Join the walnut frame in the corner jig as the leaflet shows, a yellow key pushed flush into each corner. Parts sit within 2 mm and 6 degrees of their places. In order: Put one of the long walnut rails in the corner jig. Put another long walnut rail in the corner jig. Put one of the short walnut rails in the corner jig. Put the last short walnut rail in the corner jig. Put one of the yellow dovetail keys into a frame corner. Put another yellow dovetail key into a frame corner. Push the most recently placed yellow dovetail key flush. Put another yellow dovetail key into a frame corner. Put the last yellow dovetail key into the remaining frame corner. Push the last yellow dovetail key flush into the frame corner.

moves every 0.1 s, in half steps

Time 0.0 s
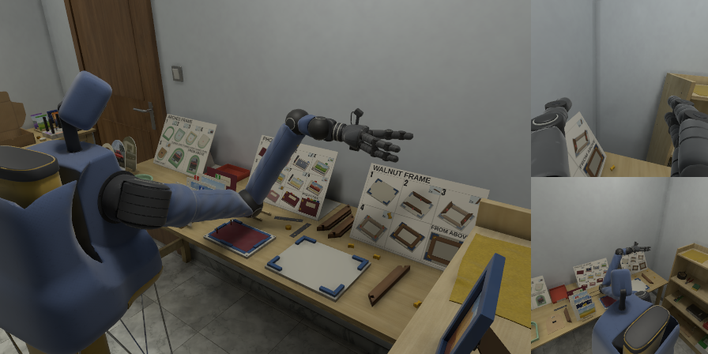C524 R596604540586507449449499414152t500408677i515590678m485590678e472688616

R496496499
R496492499
R496480499e501488496
R496464499e501472496
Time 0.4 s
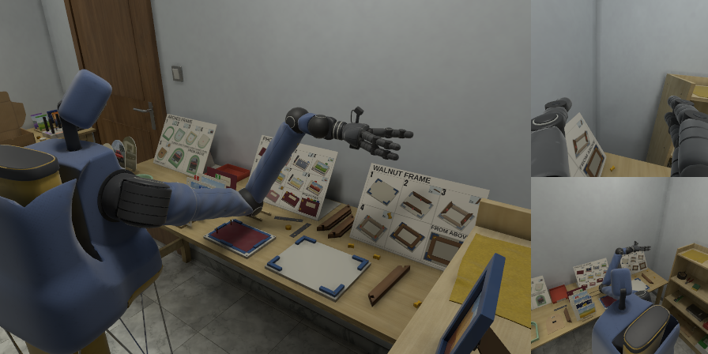C524 R596602541586507449449498414152t500408677i515590678m485590678e472686616

R496448497e502458498
R496442497e506450501
R496446499e504454499
R496452499e500460498
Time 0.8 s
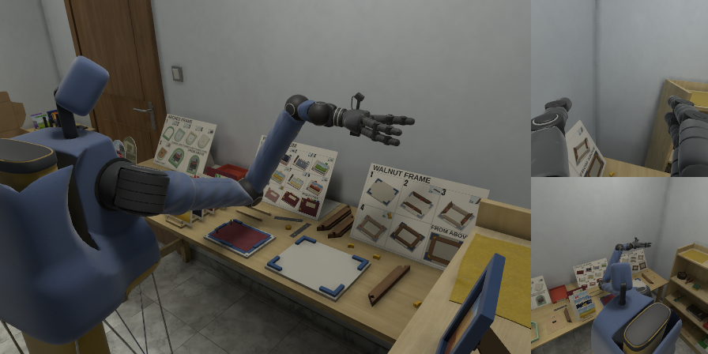C524 R596591540586507449449498414152t500408677i515590678m485590678e473676617

R496456499e501464496
R496456499e501464496
R496454499e501464496
R496456499e499466496
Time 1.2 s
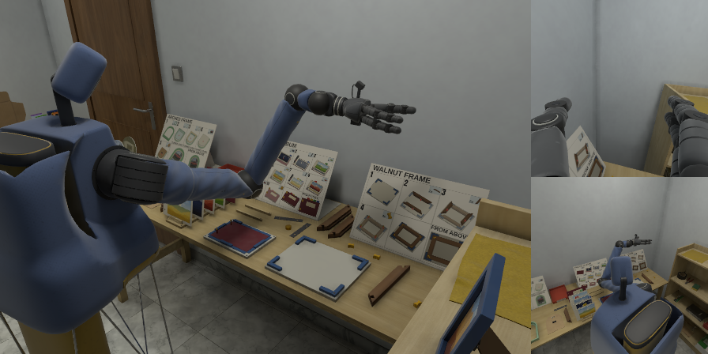C524 R596582540586507449449498414152t500408677i515590678m485590678e473667617

R496468499e497474493
R496484499e497490493
Re501502496
R498496500
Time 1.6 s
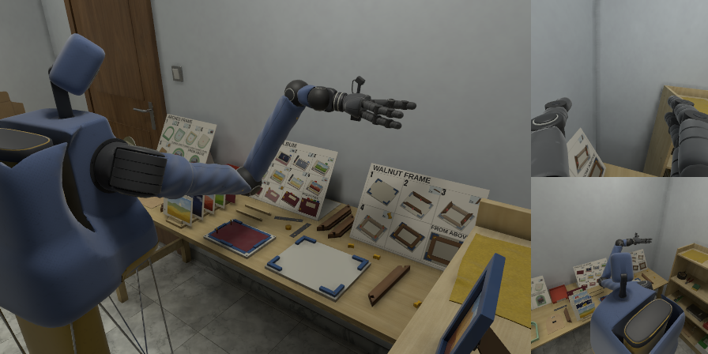C524 R596580540586507449449498414152t500408677i515590678m485590678e472663616

hold
hold
B500500499
B494497491
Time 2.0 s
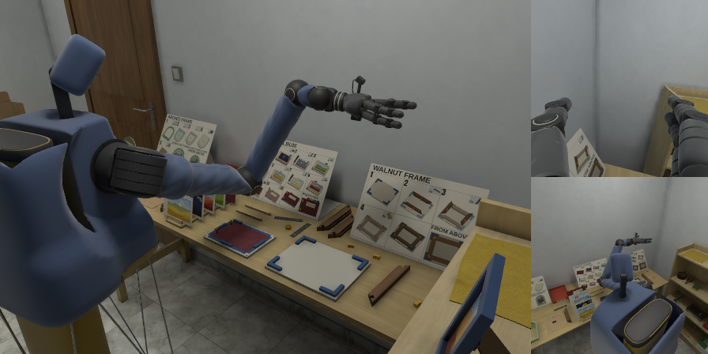C524 R596579540586507449449498414152t500408677i515590678m485590678e472663616

R496496497 B484491475
B473486458
B465482446
B461481441
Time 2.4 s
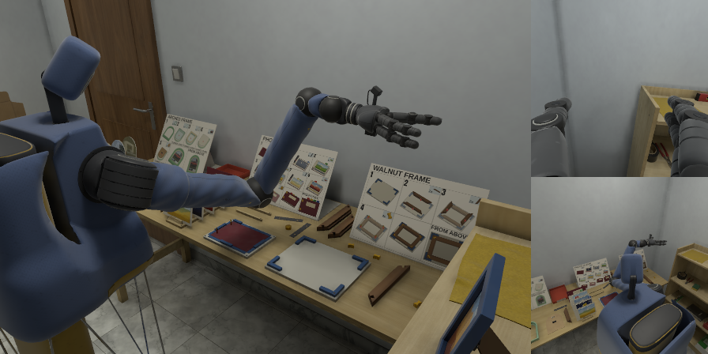C524 R596579491578508438438499422152t500408677i515590678m485590678e482663589

B464482444
B471485454
B481490470
hold
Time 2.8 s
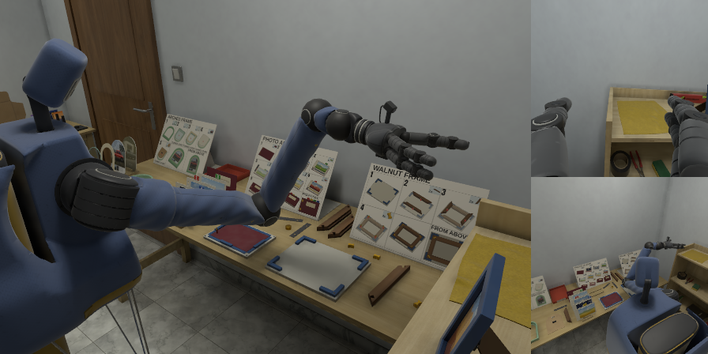C524 R590579451571507430430499429152t500408677i515590678m485590678e488663558

hold
hold
hold
hold
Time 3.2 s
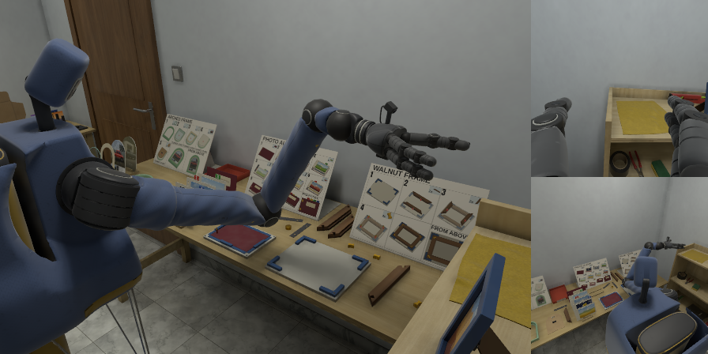C524 R590579452570507429429498429152t500408677i515590678m485590678e489663556

hold
hold
hold
R497506506506500499500t500507500i500494500m500494500
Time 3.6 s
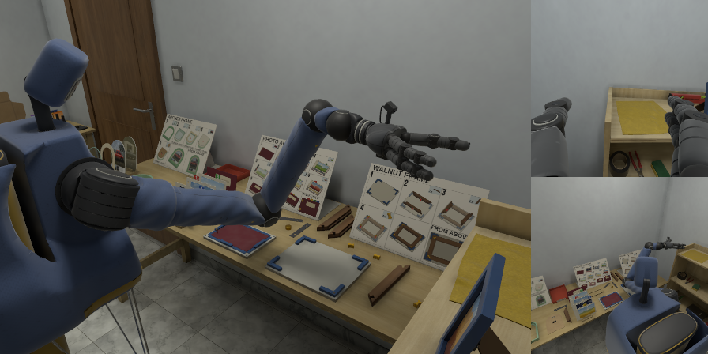C524 R590579452570508429429499429152t500408677i515590678m485590678e489663556

R496520512512500500500t500512500i500488500m500488500
R494540523524502500500t500511500i500489500m500489500
R495560534534504501500t500509499i500490499m500490499
R495574542542508501500t500507500i500489500m500489500
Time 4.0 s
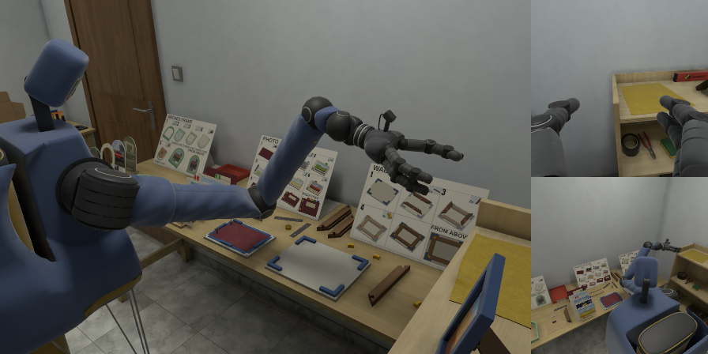C524 R590591458569521431428513432129t500423677i515575678m485575678e485659563

R497582544548510502500t500506500i500489500m500489500e466436563
R499586546548512504500t500506500i500488500m500488500e460418571
R496584548548512504500t500507500i500489500m500489500e469424556
R496584548548514504500t500507500i500489500m500489500e480436539
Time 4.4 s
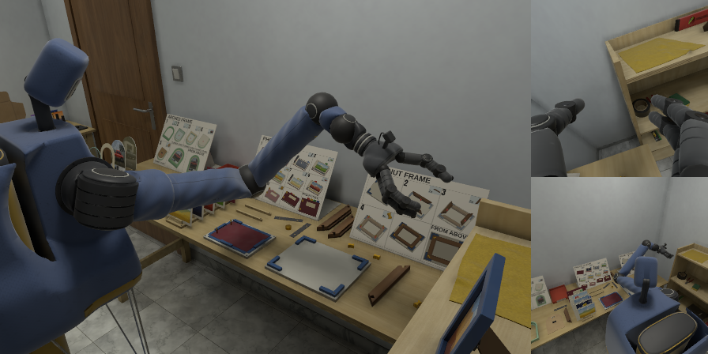C524 R590611468563545437422534447107t500431677i515560678m485560678e477645576

R497586546548518506500t500508500i500488500m500488500e479414543
R499586546546520505500t500508500i500488500m500488500e479404541
R498584548546520505500t500509500i500488500m500488500e482396536
R497584546543522507500t500509500i500488500m500488500e495404521
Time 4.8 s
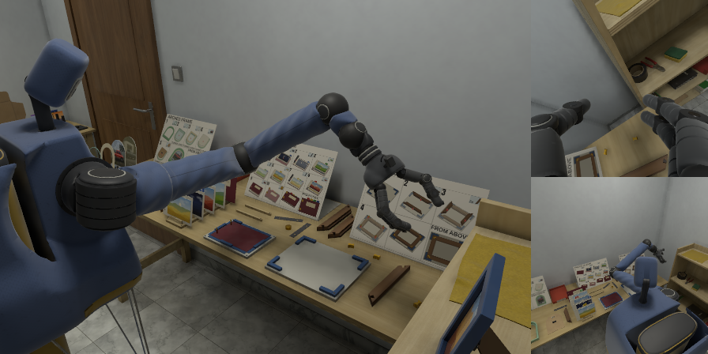C524 R590628477554564446416545469085t500440677i515548678m485548678e472627585

R497578542543520507500t500509500i500488500m500488500e502398512
R496548526544508501500t500509500i500488500m500488500e514400500
R495510507548494491500t500511500i500495500m500495500e530400487
R492492497551486486500t500511500i500494500m500494500e545404471
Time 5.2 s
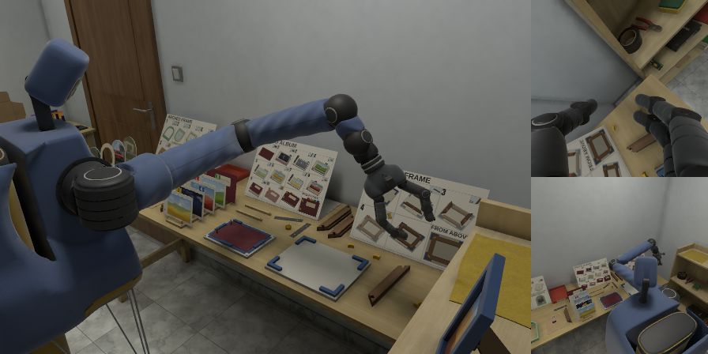C524 R590641484551579466415551490061t500452677i515535678m485535678e473606586

R493488495549484484500t500512500i500496500m500496500
R495490493549484484500t500512500
R496498497547486483500t500504499i500496499m500496499e557412446
R496530514538500490500t500510497i500491498m500491498e521420471
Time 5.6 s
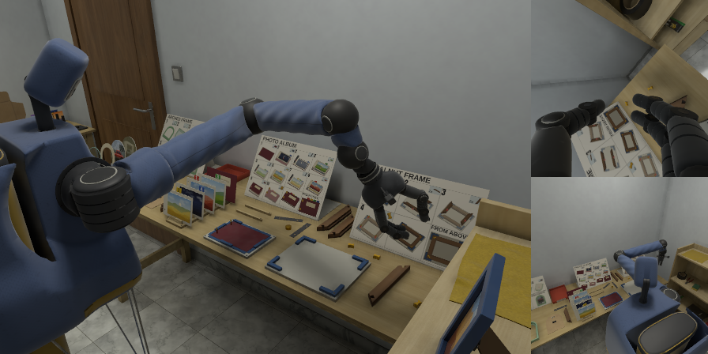C524 R590641485563577502423563505042t500465677i515530678m485530678e483587578

R495566534528516500500t500504499i500498499m500498499e482432501
R494584548521524507500t500509498i500496499m500496499e465448515
R496588548517528511500t500499501i500505501m500505501e473492518
R497590544514530516500i500504501m500504501e485534518
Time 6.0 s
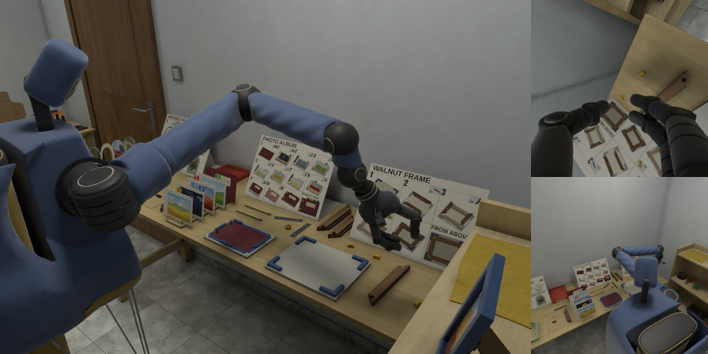C524 R589660495559581504422556528034t500471675i515528677m485528677e477576579

R499590544513530522500
R499590544512530528500t500498501
R501586545511528534500
R501582543510528540500
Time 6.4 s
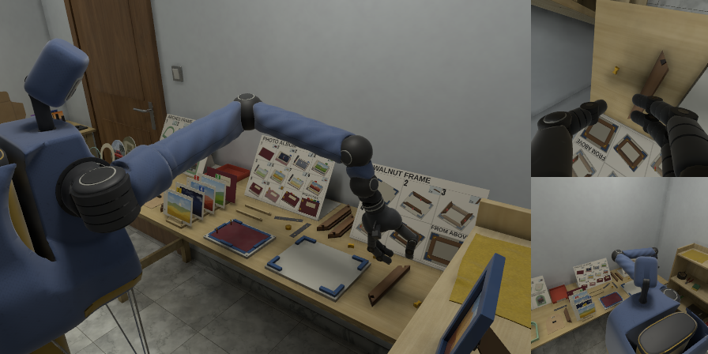C524 R590678504543590501420538547040t500468677i515530678m485530678e478584581

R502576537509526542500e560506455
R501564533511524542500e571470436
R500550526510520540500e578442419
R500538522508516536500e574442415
